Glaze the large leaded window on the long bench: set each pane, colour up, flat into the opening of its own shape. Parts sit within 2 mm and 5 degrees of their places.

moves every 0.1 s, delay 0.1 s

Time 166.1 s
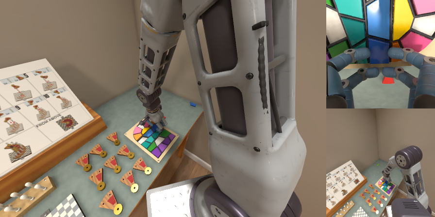C543 R493626348508599510423500563028t519476631i518520631m482510628r482490627e515482303 E488544

Rt500505498i501492496
R500499500t500502499i500497499
R500497500t500499500i500501500
R500496500m500501500r500499500
R500492500t500498500i500502500m500502500r500498500
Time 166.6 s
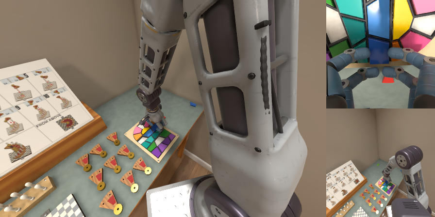C543 R493625348508599510423500563028t519476631i518520631m482510628r482490627e515481303 E488544

R502487501i500503500m500506501r500494501
R510481508t500497499i500505499m500512502r500488502
R520478517t499494500i500508499m500515502r500486502
R534480527499501500500t499493501i500510500m500516502r500485502
R544484535499502501500t500491506i500511505m500514505r500486505
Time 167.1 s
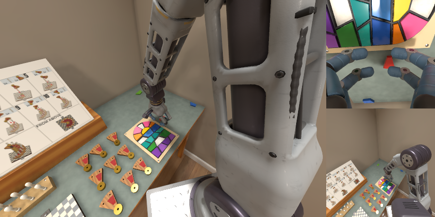C543 R502616355508599510423500564042t518470631i518528631m482525630r482476630e524478299 E488544

R549491539t500490510i500511510m500513509r500486509
R549495539500502500500t500489513i500510513m500509511r500491511
R549498539499502500500t500491510i500510511m500506511r500493511
R549500538499502500500t500496505i500505506m500507508r500493508
R549503539t500497502m500505505r500495505
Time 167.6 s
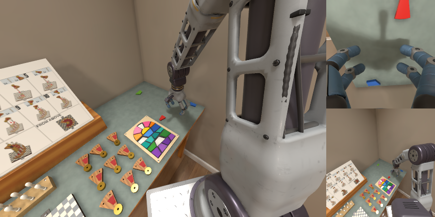C543 R525613373506600508425500566072t518456646i518544645m482539643r482460643e534479306 E488544

R548505538500501500500t500501500
R546509536500502500500
R542513533
R533518526500501500500
R523519519500501500500
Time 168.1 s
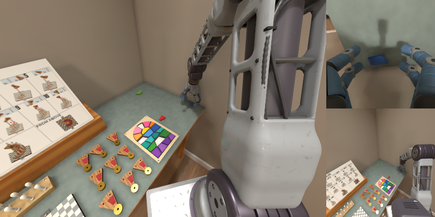C543 R550617392506600507427500568072t518456646i518544646m482544646r482456646e545487320 E488544

R512513510
hold
R500500500
hold
R499501500t500502498i500498498m500498498r500502498
R500506499t500505493i500494493m500495493r500506493
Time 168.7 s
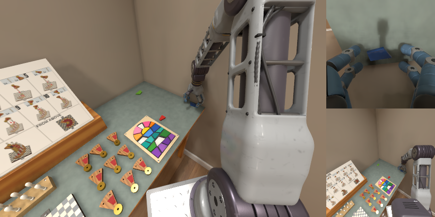C543 R554622396506600507427500569072t518456646i518544646m482544646r482456646e548491326 E488544

R500511499t500508489i500491489m500492489r500509489
R500513499t500510487i500490487m500490487r500510487
R500513500t500510490i500490490m500490490r500510490
R500510500t500507495i500490495m500490495r500510495
R500506500i500490498m500490498r500510498
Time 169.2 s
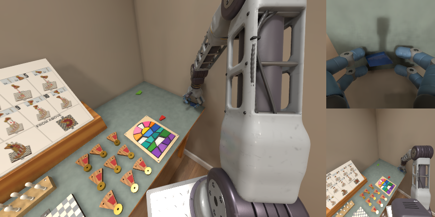C543 R554627395506600506427500569047t518468632i518531632m482531633r482469632e548494329 E488544

R500504500t500502500i500490500m500490500r500505500
R500504500t500503500i500495500m500494500r500505500
Rt500506500i500496500m500495500r500505500
Rt500506500
Ri500498500
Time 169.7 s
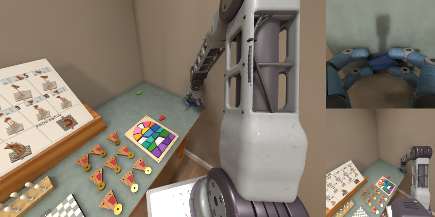C543 R554629395506600507427500569028t518476631i518520631m482519631r482480631e548495330 E488544

Rt500504500i500499500r500500499
Rt500500499i500498499m500498499r500502499
R499500500t500500499i500496498m500496498r500504498
R495500497
R490500493t500501499i500495498m500497499r500505498
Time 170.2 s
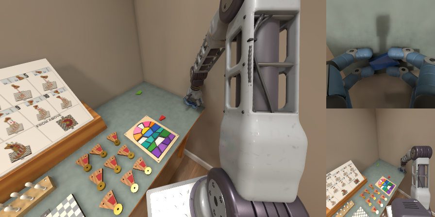C543 R554629395506600507427500569024t518479630i518519631m482516630r482480630e547495330 E488544

R485500489r500505499
R481500486t500501500
R479500486
R480500486t500502501i500499500m500503501r500502500
R483501488m500504501
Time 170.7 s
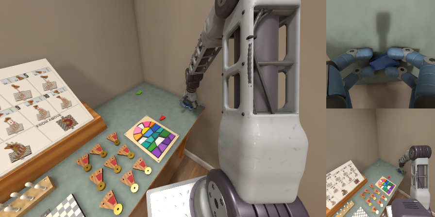C543 R545629389506600507427500569023t518480630i518519630m482515630r482480631e542492327 E488544

R487500490m500504501r500502499
R492500495m500503501
Rr500502499
Rm500500501
Rm500499500
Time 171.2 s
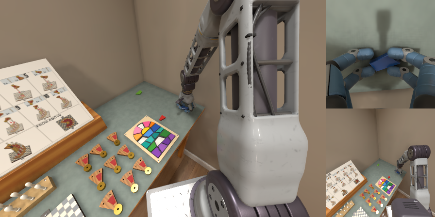C543 R540629386506600507427500569022t518482630i518519631m482519631r482481631e540491326 E488544

Rt500498500i500500499m500501499r500500499
Rt500494500i500504499m500505499r500496499
R500499500t500491500i500509499m500510499r500491499
R500497500t500489500i500512500m500511500r500488500
R500495500i500509500
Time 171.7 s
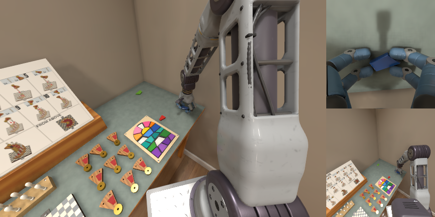C543 R540629386506600507427500569033t518475631i518524630m482525630r482476630e540491326 E488544

R500492500t500496500
R500488500500501500500
R502485500500508499500
R503485501501516499500
R504488501501526498500
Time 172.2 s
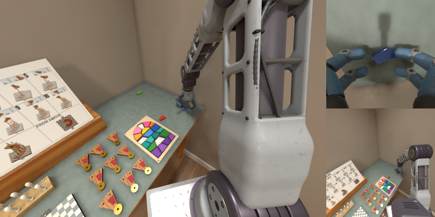C543 R541622386507600507436500577046t518469630i518531630m482531630r482469630e540488321 E488544

R506492500501534497500
R506497500501537497500
R505500501501538497500
R504504501500538497500
R503507500500537497500
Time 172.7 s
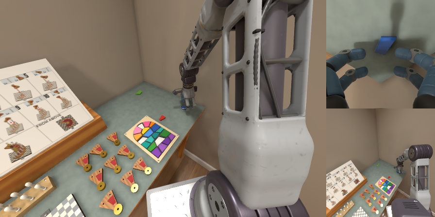C543 R543621386514599501490500599046t518469630i518531630m482531630r482469630e540488322 E488544

R503511500500529497500
R502513500500520498500
R501509500500510499500
R500503500
hold
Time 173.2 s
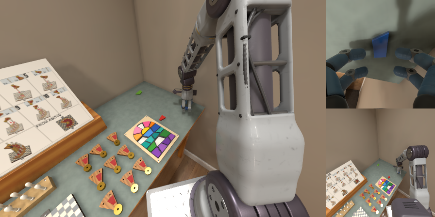C543 R545625386517598495528500596046t518469630i518531630m482531630r482469630e539492327 E488544

hold
R500503500t500503500i500499500m500499500r500501500
R500505500500501500500t500507500i500495500m500495500r500505500
R501506500t500510500i500492500m500492500r500508500
R501505500t500511500i500489500m500489500r500511500
R500503500t500508500i500488500m500488500r500511500
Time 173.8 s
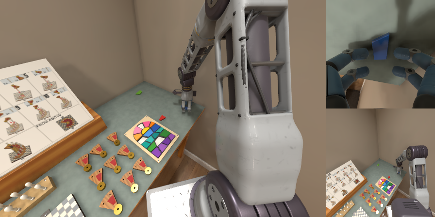C543 R545627386517598495529500596033t518477631i518526630m482526630r482474630e539494329 E488544

Rt500506500i500489500m500488500r500511500
Rt500504500i500490500m500490500r500510500
Rt500493500i500501500m500495500r500504500
Ri500501499m500497500r500504500
Rt500500498i500496498m500499499r500501499
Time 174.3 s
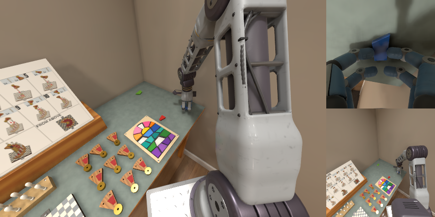C543 R545628386517598495529500596022t518480631i518517631m482512630r482487630e539494329 E488544

Rt500507497i500491496m500494497r500505497
Ri500490497r500505497
R500497500t500502500i500500501m500501501r500499501
R500493500t500504500i500497499m500500501r500500501
R500488500t500506498i500493496m500498499r500502499
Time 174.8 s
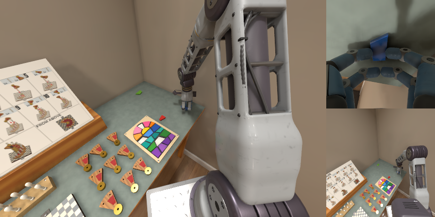C543 R545628386517598495529500596020t518480630i518516631m482507628r482491628e539493328 E488544

R500485500r500504498
R500489500t500507497i500490495m500495498r500505498
hold
Ri500491496
hold
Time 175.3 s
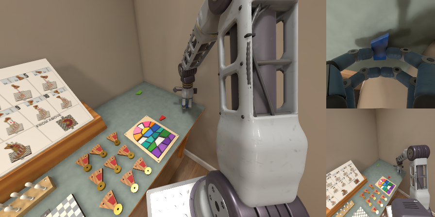C543 R545622386517598495529500596019t518481631i518516631m482506628r482493628e539491325 E488544

R498500498500501500500
R490497490500508500500
R480494480500517500500
R467493467500527500500
R457495457499535500500
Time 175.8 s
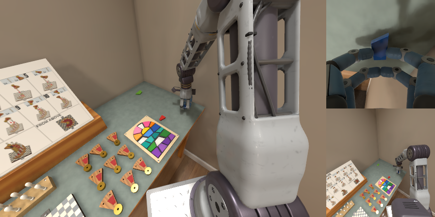C543 R540621381516598493540499591019t518482631i518517631m482506628r482493628e537489323 E488544

R452496453499538500500
R451498454499539500500
R451499454499540500500
R451500454499540500500
R450499455499540500500
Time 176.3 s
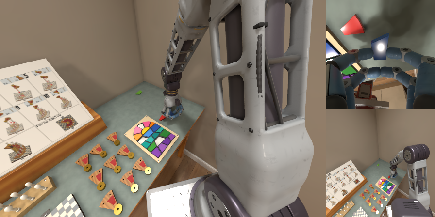C543 R513620355508598483592499539019t518482631i518517631m482506628r482493628e526482310 E488544

R449500457499539500500
R449501458499539501500
R450502458499539501500
R453503461499538501500
R458504465500534501500
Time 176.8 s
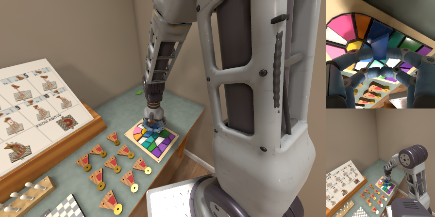C543 R486620332495598482595499469019t518482631i518517631m482506628r482493628e517480299 E488544

R467506473500527501500
R476506481500519501500
R487504491499511501500
hold
hold
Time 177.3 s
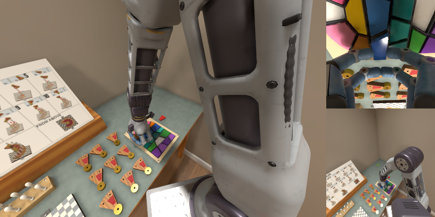C543 R473622322488598485577499436019t518482631i518517631m482506628r482493628e512480296 E488544

R500500500
hold
R499502500500499500500
R498503500
R499505500
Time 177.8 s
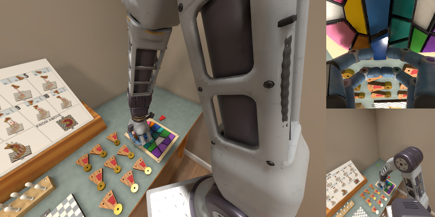C543 R472623322488598484577499437019t518482631i518517631m482506628r482493628e512480296 E488544

R500505500
R500506501
R500505501
R500503500
R500502499
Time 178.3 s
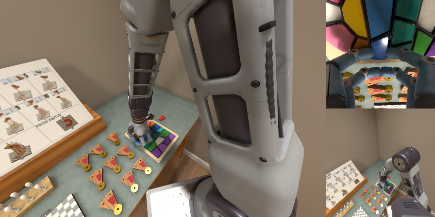C543 R472626322488598484577499437019t518482631i518517631m482506628r482493628e510481298 E488544

R500501500
hold
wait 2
Rt500503499i500495498m500499500r500501500
R500499500t500500501i500499500m500499500r500501500
R500497500t500499500i500501500m500501500r500499500
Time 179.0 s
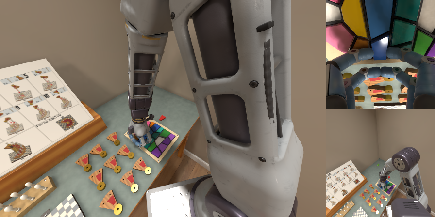C543 R472626322488598484578500437019t518482631i518517632m482506629r482493628e510481298 E488544

R500496500
R500492500t500498499i500502500m500502499r500498499
R501487501500498500500t500497500i500504500m500507501r500492501
R506480507500491500500t500495500i500507500m500513502r500488502
R512477515500482500500t500493500i500509499m500516502r500486502
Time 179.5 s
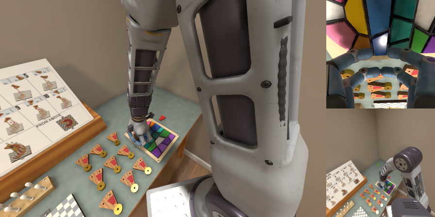C543 R473621322488598484579500439024t518479631i518519632m482510629r482488629e514479295 E488544

R521480525501471500500t500491500i500510499m500516501r500486501
R527486532501462500500t500490502i500511502m500514501r500487501
R530493536500458500500t500490506i500512507m500513505r500487505
R531499537501458500500t500490509i500510509m500512508r500488508
R532503538501457500500t500494506r500492507
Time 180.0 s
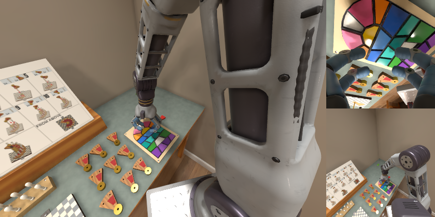C543 R484613335497598481599500488050t518467634i518533634m482530632r482470631e519478298 E488544

R531505538501458500500t500499502i500502502
R528510538501460500500t500498501i500499500
R526514535501463500500t500500499i500499499
R520520528501471500500t500501499
R514522519501480500500
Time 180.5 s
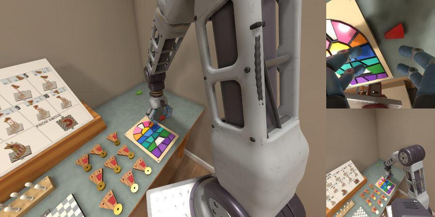C543 R500617355510598485581501559062t518460640i518538639m482538638r482462638e521484310 E488544

R507516510501489500500t500501500
hold
hold
R500499500
hold
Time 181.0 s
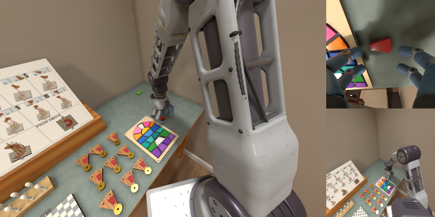C543 R504623361512598488568500573060t518462639i518538639m482538638r482462638e520487315 E488544

R500500500
R500503500500499500500t500503495i500497495m500496495r500504495
R500508500500498499500t500507492i500493492m500493492r500507492
R500511500t500509493i500490493m500490493r500510493
R500510500501499500500t500509496i500490496m500490496r500510496
R500507500i500490499m500489499r500510499
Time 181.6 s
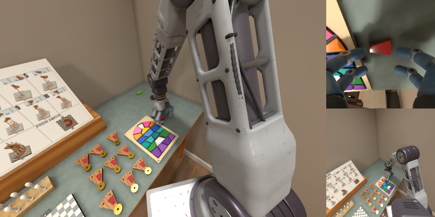C543 R504627361513598488567500574044t518470632i518530632m482530631r482470631e519489318 E488544

Ri500490499m500489499r500511499
R500501500t500503500i500489500m500489500r500511500
Rt500492503i500500499m500489500r500511500
Rt500502498i500491498m500493499r500507499
Rt500505497i500489496m500493497r500507497
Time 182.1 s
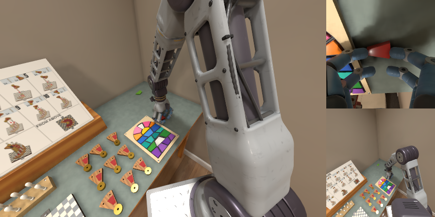C543 R504628361513599489567499575034t518472632i518522632m482516631r482484631e519489318 E488544

Ri500489497
hold
Ri500488496m500498499r500502499
Rm500498499
R500499500i500488495
R500497500
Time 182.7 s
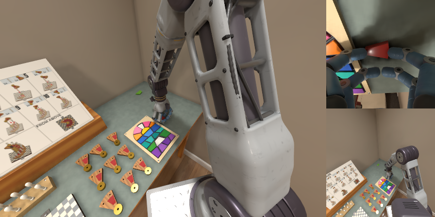C543 R504628361513599489567499575033t518471632i518519632m482508627r482491628e519489318 E488544

R500492500
R500486500
R500486500
R500492500
hold
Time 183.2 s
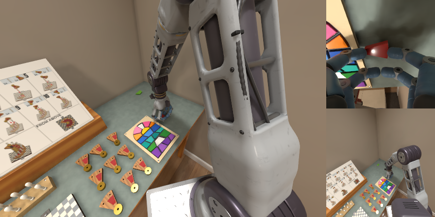C543 R504623361513599489567499575033t519470632i518519632m482508627r482492628e520487315 E488544

R500500500499500500500
hold
hold
R494497498500492500500
R488495496500481500500
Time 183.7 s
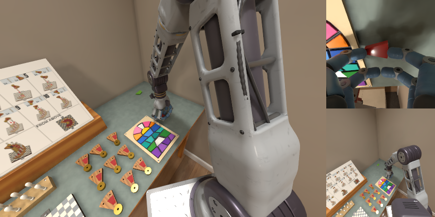C543 R504622361513598488566500575033t519470632i518519632m482508627r482492628e520487315 E488544

R481495493501470500500
R475496491501463501500
R472497491500459501500
R471499491500458500500
R470501491500458500500
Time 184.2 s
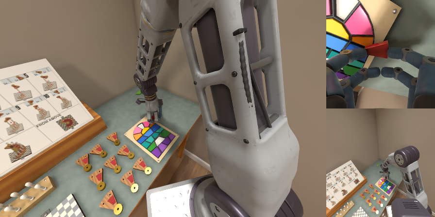C543 R492620357517599499510500600033t519470632i518519632m482508627r482492628e514485309 E488544

R469501491500459501500
R471502492499461501500
R473503492500464501500
R478505494500472501500
R484505495500480500500
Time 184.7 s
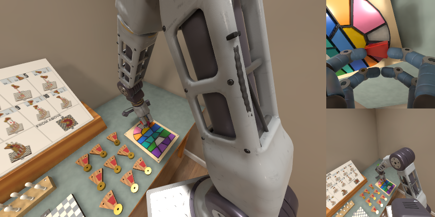C543 R477621353513599510442499582033t519470632i518519632m482508627r482492628e507485303 E488544

R491504498500489500500
R497501499
hold
hold
R500501500
R500503500500499500500
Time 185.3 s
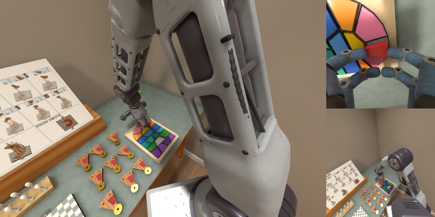C543 R474623352512599512432500573033t519470632i518519632m482508627r482492628e505486303 E488544

R500505500
R500506500t500507498i500489494
R500506500
R500505500
R500503500
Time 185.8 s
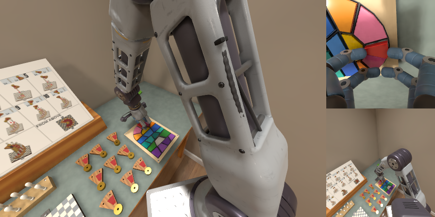C543 R474625352512599512431500572032t519470632i518518631m482508627r482492628e504487304 E488544

R500502500
hold
hold
Rt500505498i500492496
R500500500t500502500i500497499
R500498500t500500501i500501500
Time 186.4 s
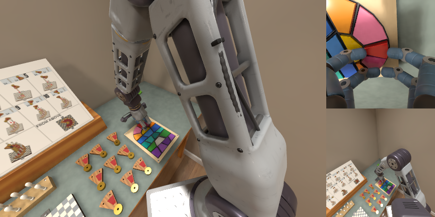C543 R474626352512599511431500572033t519470632i518518631m482508627r482492628e503487304 E488544

R500496500t500499501m500501500r500499500
R500492500t500499502i500502500m500502500r500498500
R500487502t500496504i500504500m500505501r500495501
R498482512500499500500t500492508i500510499m500513502r500487502
R495480525500497500500t500489512i500514502m500519503r500481503
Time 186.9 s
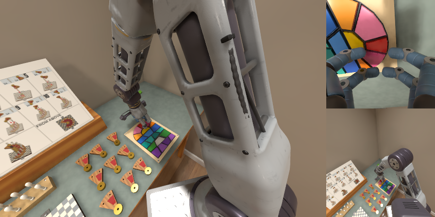C543 R474621353512599512431500572038t519467636i518521631m482511628r482489628e505486303 E488544

R492483541500495500500t500492508m500520504r500480504
R490487553500493500500t500497503m500515504
R489492559500492500500t500500498r500492502
R489495559501493500500t500502496
R489499559501493500500
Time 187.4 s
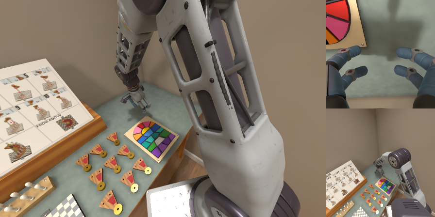C543 R469614378510599512423500564059t519458644i518534633m482533633r482467632e506490311 E488544

R488501559501493500500t500502496
R488503559501492500500t500502496
R489503558501492500500t500503496
R489506558501493500500t500503496
R489509558501493500500t500503496
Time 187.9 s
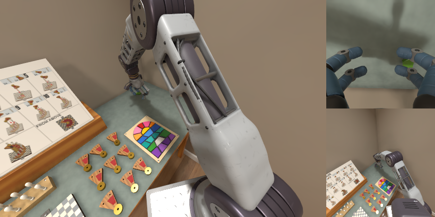C543 R463615409509599514415500553055t519462638i518534633m482534633r482466633e501506328 E488544

R489512555501493500500t500503496
R490514550501493500500
R492518539501495500500
R494519528501497500500
R497512515501498501500
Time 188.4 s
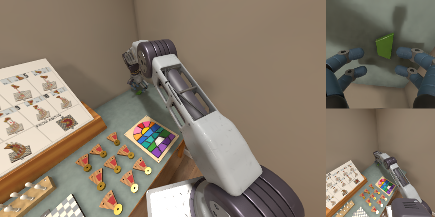C543 R458622434508599515410501544052t519466633i518534633m482534633r482466633e497533344 E488544

R499505506
hold
R500501500
Rt500501498i500498498m500499498r500502498
R500504499t500505497i500495497m500495497r500505498
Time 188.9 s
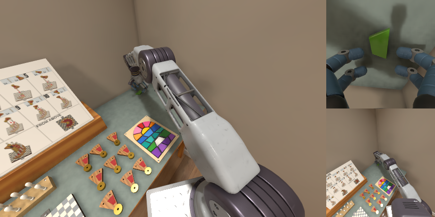C543 R457624437507599516409500542052t519466633i518534633m482534633r482466633e497539347 E488544

R501507499500499499500t500508498i500492498m500492498r500508498
R501508499t500510499i500490499m500489499r500510499
R500506499500499500500t500508500i500488500m500488500r500512500
Rt500508500i500488500m500488500r500512500
R500501500t500508500i500488500m500488500r500512500
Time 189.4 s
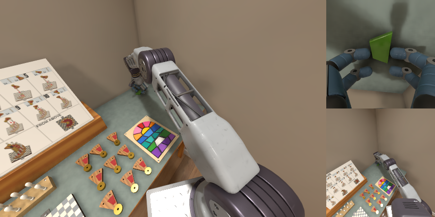C543 R458627436507598516409500541026t519478631i518520631m482519631r482480631e497540347 E488544

Rt500505500i500498500m500495500r500505500
Rt500496499i500500499m500495500r500505500
Rt500499498i500494497m500499499r500501499
Rt500501497i500491495m500496497r500504497
Ri500493497
